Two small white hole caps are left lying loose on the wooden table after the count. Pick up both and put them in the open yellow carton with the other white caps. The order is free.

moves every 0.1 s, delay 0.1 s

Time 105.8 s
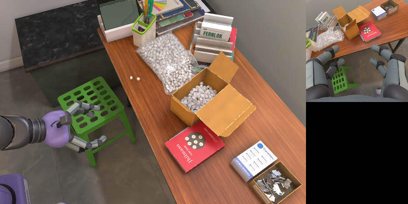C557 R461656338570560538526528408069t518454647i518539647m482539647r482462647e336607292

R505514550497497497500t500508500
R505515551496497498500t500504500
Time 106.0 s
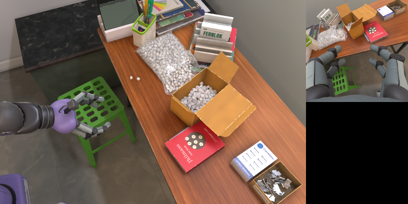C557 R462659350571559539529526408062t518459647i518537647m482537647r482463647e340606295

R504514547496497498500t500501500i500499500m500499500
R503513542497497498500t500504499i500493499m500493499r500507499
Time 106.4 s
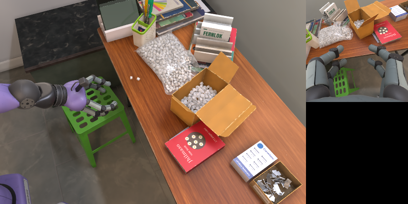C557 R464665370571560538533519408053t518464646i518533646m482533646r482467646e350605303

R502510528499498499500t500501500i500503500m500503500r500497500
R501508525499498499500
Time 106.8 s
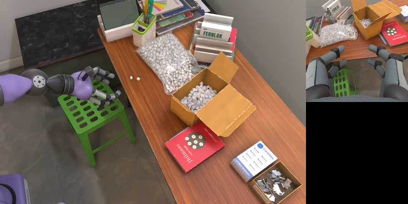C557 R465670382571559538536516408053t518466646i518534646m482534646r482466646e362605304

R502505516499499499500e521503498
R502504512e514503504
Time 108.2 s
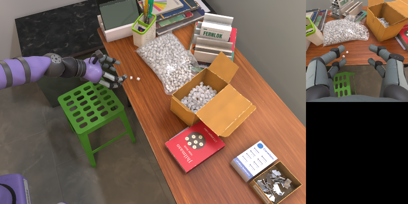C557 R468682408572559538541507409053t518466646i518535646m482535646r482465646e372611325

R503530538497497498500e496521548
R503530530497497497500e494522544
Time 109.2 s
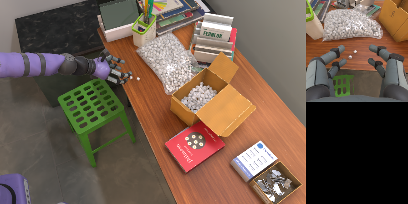C557 R469699424572558537546500411053t518466646i518535646m482535646r482465646e369624353

R507506506500512500500t500501500i500497500m500497500r500503500
R509507507500514500500t500505500i500492499m500492499r500508499
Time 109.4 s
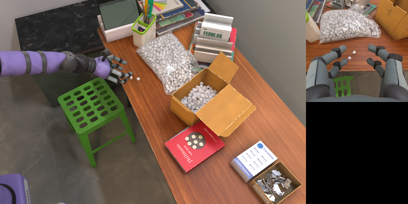C557 R471700425575558531538500408044t518470646i518530646m482530646r482470646e369626355

R510508508500516500500i500497500m500497500r500503500
R510509507500517500500i500496500m500496500r500504500
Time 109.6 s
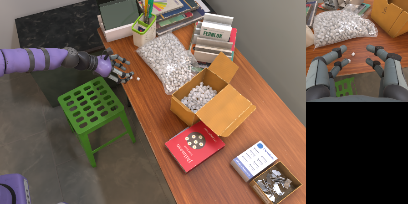C557 R473702427578558522527500404041t518471646i518528646m482528646r482472646e369629359

R510509507500517499500t500500501i500500501m500500501r500500501
R510509508500517499500t500504499i500494499m500494499r500506499
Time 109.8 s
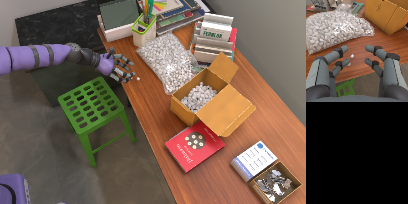C557 R476704428580558512514500401037t518473646i518526646m482526646r482474646e370635365

R510509508500517500500t500502500i500498500m500498500r500502500e508536525
R511509507500517500500t500503499i500497499m500497499r500503499e512540523
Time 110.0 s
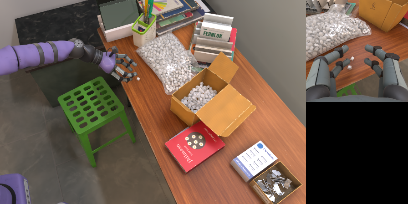C557 R478706429581558501501500400033t518475646i518524646m482524646r482476646e371642371

R511509508500517500500t500505499i500493498m500493498r500507498e517544521
R511509507500517499500t500501500i500499500m500499500r500501500e523548518
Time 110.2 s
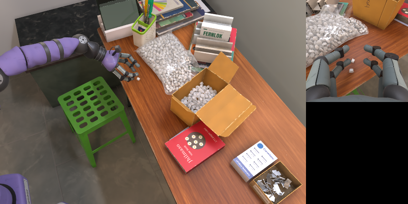C557 R480708431581558490488500401031t518476646i518523646m482523646r482477646e374651376

R509509506500514499500t500499501i500502501m500502501r500498501e525546512
R507507505500511500500e528545507
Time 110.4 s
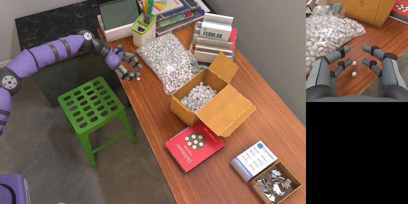C557 R482710432579558482478500402025t518478646i518520645m482520645r482480645e379662380

R505504503500508500500
R502505502500506500500
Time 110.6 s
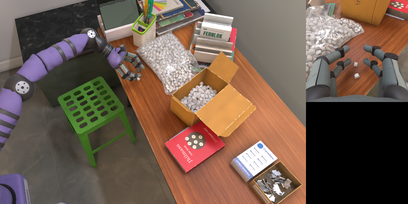C557 R484712433577558474468500405031t518476647i518523646m482523646r482477646e385672382

hold
hold
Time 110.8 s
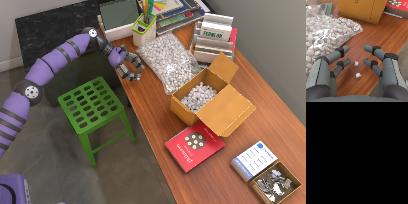C557 R484713433576558471464500407031t518476647i518523646m482523646r482477646e390679381

hold
hold
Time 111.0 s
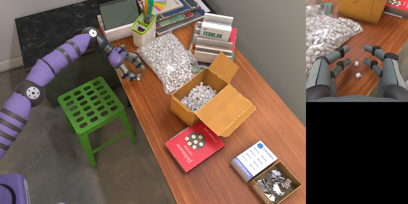C557 R484713433576558471464500407031t518476647i518523646m482523646r482477646e391679381

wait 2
R502499499
hold
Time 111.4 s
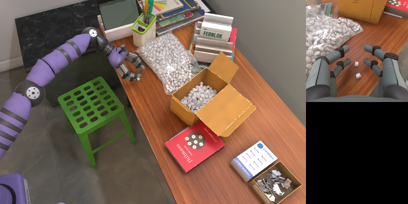C557 R484713433576558471464500407031t518476647i518523646m482523646r482477646e391679381

hold
hold
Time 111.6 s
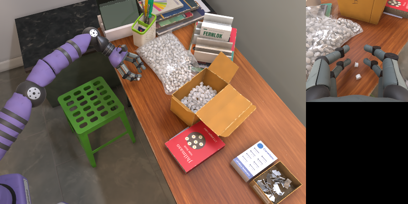C557 R484713433576558471464500407031t518476647i518523646m482523646r482477646e392680381

R500508501t500505500i500496500m500496500r500504500
R499516502
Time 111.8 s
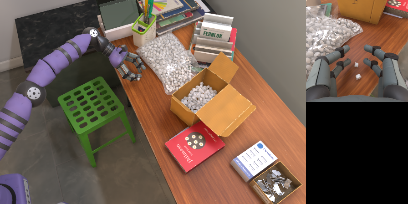C557 R484713433576558471464500407031t518476647i518523646m482523646r482477646e392680381

R499516502t500505500i500495500m500495500r500505500
R500511502t500505500i500496500m500496500r500504500
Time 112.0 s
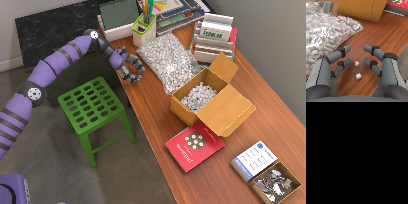C557 R484717433576558471464500407025t518480647i518521646m482521646r482479646e391681382

R500507501t500505500i500496500m500496500r500504500
R500504500t500505500i500496500m500496500r500504500
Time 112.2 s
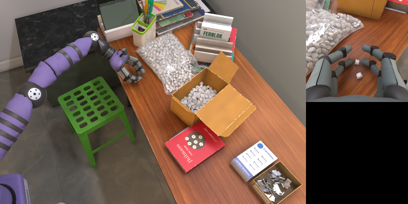C557 R484719434576558471464500407020t518482647i518519646m482519646r482481646e391683382

R500501500t500505500i500495500m500496500r500504500
Rt500505500m500495500r500505500
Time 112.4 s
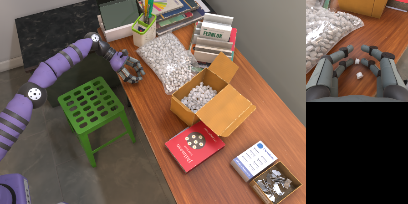C557 R484720434576558471464500407014t518486647i518516646m482516646r482484646e391684382

Rt500505500i500495500r500505500
Rt500505500i500495500m500495500r500505500
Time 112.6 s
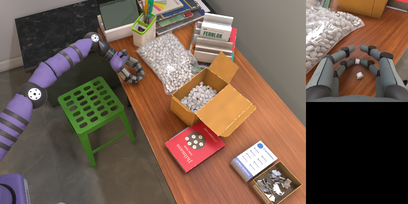C557 R484720434576558471464500407008t518489647i518514646m482515647r482486646e391684382

Rt500505500i500495500m500495500r500505500
R500500500t500504500i500495500m500495500r500502500
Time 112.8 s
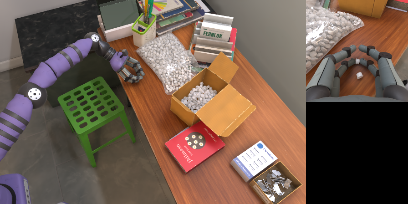C557 R484720434576558471464500407003t518492647i518511647m482513647r482488647e391684382

R500497500i500495500m500500499r500500499
R500492500t500502499i500498499m500496498r500504498
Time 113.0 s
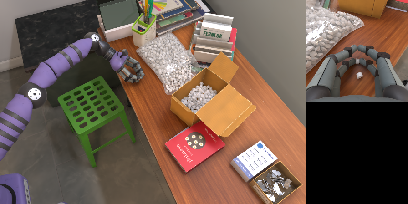C557 R484720434576558471464500407000t518494647i518509647m482512647r482489647e391684382

R501482500t500504498i500495497m500493497r500508497
R501475499
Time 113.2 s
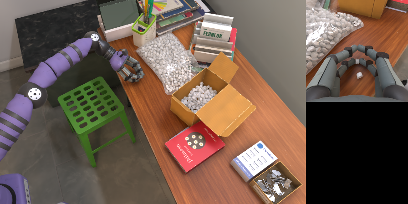C557 R484718434576558471464500407000t518495647i518508647m482512647r482489647e391683382

R502472497
R502478497r500506498
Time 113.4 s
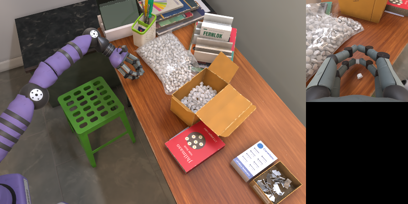C557 R484714434576558471464500407000t518495647i518508646m482512647r482490647e393683381

hold
R500499499
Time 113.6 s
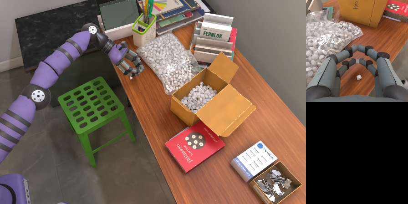C557 R485708433576558471464500407000t518495647i518508646m482512647r482490647e396682379

hold
hold
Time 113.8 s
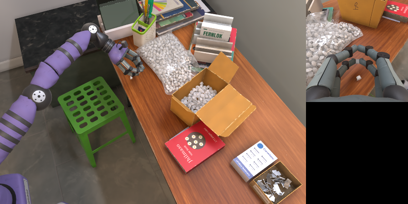C557 R485707433576558471464500407000t518495647i518508646m482511647r482490647e396682379

hold
Rt500502498i500496498
R499500500
hold
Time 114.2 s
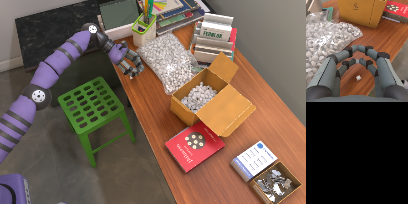C557 R485707433576558471464500407000t518495646i518508646m482511647r482490647e396682379

R499500500
Rt500503499i500497499
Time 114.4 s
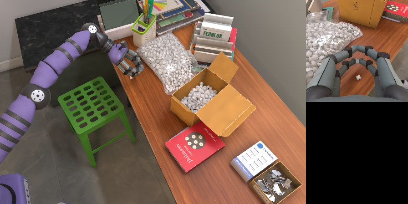C557 R484707433576558471464500407000t518495646i518508646m482511647r482490647e396682379

hold
hold
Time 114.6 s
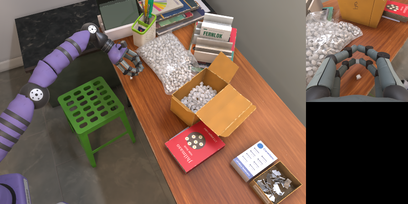C557 R484708433576558471464500407000t518495646i518508646m482511647r482490647e395681380

hold
R500499500
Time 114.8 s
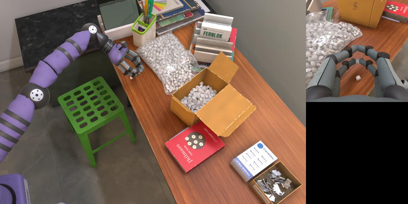C557 R485708432576558471464500407000t518495646i518508646m482511647r482490647e395681380

hold
hold
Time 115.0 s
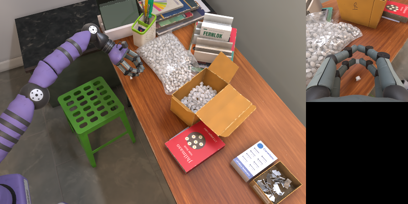C557 R485707432576558471464500407000t518495646i518508646m482511647r482490647e395681380

R499500501
R499498501
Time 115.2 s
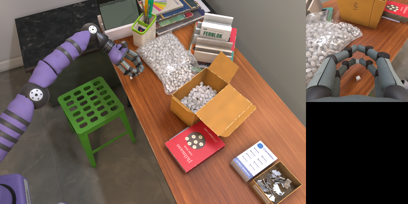C557 R485707432576558471464500407000t518495646i518508646m482511647r482490647e395680380

R500492500e502496500
R501485499e499485501
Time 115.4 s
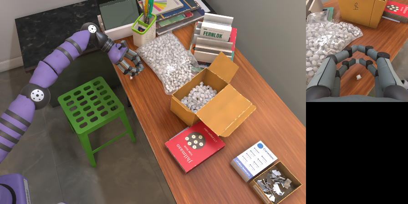C557 R484707433576558471464500407000t518495646i518508646m482511647r482490647e395681380

R500479500t500502499e499478500
R501475499e502477499
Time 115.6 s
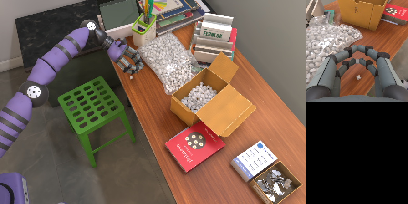C557 R484702433576558471464500407000t518495646i518508646m482511647r482490647e395678380

R501472499e504478498
R501474499e503478498
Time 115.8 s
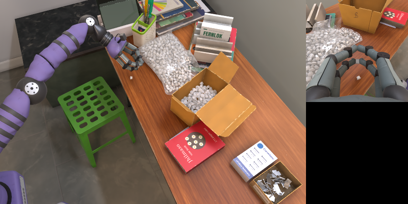C557 R484696433576558471464500407000t518495646i518508646m482511647r482490647e395673380

R500479500e500478500
R500479500e499478500
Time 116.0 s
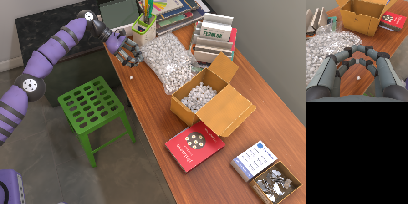C557 R485691433576558471464500407000t518495646i518508646m482511647r482490647e396668379

R500478500e500478500
R500478500e500478500
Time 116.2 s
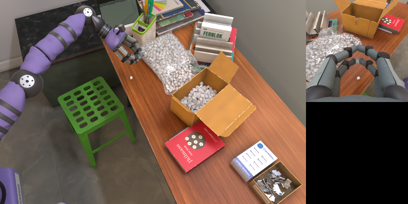C557 R484686433576558471464500407000t518495646i518508646m482511647r482490647e396663379

R500478500e500478500
R500479500e499478500
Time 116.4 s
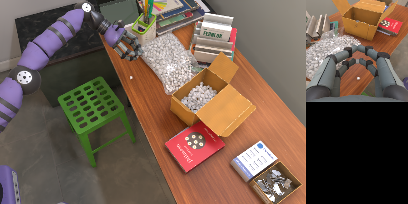C557 R484681433576558471464500407000t518495646i518508646m482511647r482490647e396658379

R500483500e496477502
R500489500e495484502
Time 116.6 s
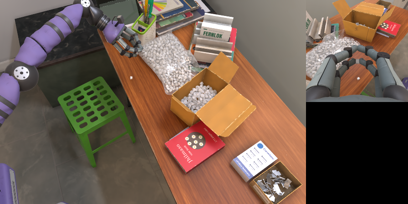C557 R485677433576558471464500407000t518495646i518508646m482511647r482490647e396653379

Re498494500
R500500500
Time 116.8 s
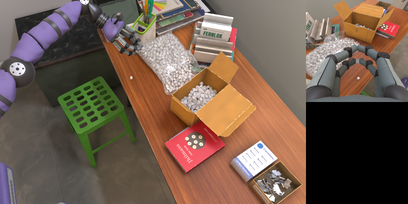C557 R484675433576558471464500407000t518495646i518508646m482511647r482490647e394649380

R501499499
hold
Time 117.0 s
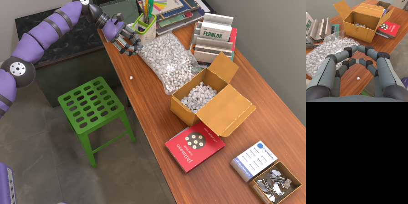C557 R484675433576558471464500407000t518495646i518508646m482511647r482490647e395649380

hold
hold
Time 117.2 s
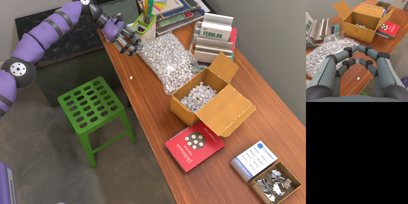C557 R485675433576558471464500407000t518495646i518508646m482511647r482490647e395649380

R508500495501500500500
R517500491503499500500
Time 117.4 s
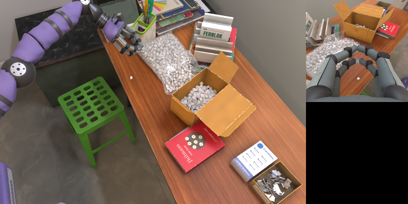C557 R485675432576558471464500407000t518495646i518508646m482511647r482490647e395649380

R525499486506499501500
R530498483509499501500
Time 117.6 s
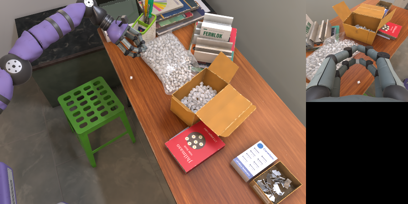C557 R490675430576559473465503406000t518495646i518508646m482511647r482490647e393646380

R537499479511498501500
R540500477512497501500
